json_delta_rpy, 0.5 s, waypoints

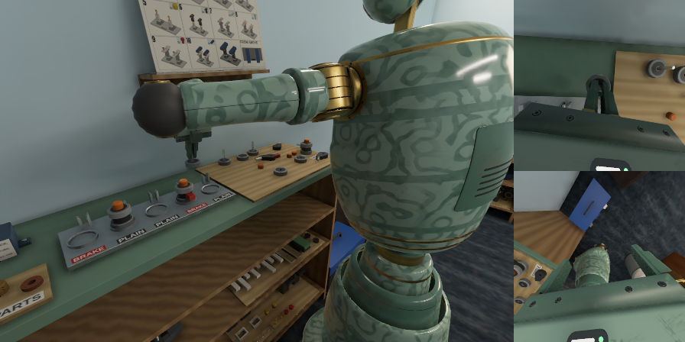R 409 -377 178, 0 0 -100, -38 -93 0, 110. L 479 442 102, 36 4 -93, 8 -100 -1, 7. Base. Camera -303 610 371, 81 -43 -40, -47 -88 -2

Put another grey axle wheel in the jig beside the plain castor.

{"right": {"position": {"x": 0.1, "y": -0.2, "z": -0.2}}, "left": {"position": {"x": -103.7, "y": 156.8, "z": 32.9}, "rotation": {"roll": 0.0, "pitch": -3.2, "yaw": -0.1}, "grip": 0.00}, "base": {"forward": 0.0, "left": -0.1, "turn_left": 0.0}}
